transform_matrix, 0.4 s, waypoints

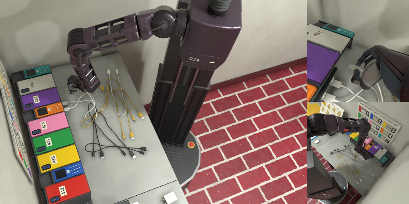R 61 -534 99, 18 -39 -91, -91 -42 0, 2, tips 14 28 90, 17 48 91, 5 38 53, -8 36 47, -18 35 43. Base. Camera 910 -199 1450, -54 4 -84, -12 98 12
matrix: 0.381 -0.908 0.177 0.061 -0.821 -0.420 -0.386 -0.534 0.425 0.002 -0.905 0.099; gripper: 0.002; thumb: 0.014 0.028 0.090; index: 0.017 0.048 0.091; middle: 0.005 0.038 0.053; ring: -0.008 0.036 0.047; little: -0.018 0.035 0.043
base: 0.000 0.000 0.000

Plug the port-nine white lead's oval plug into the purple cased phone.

matrix: 0.461 -0.862 0.213 0.085 -0.781 -0.508 -0.363 -0.550 0.421 0.001 -0.907 0.091; gripper: 0.000; thumb: 0.015 0.032 0.089; index: 0.017 0.043 0.089; ring: -0.008 0.036 0.046; little: -0.018 0.034 0.044
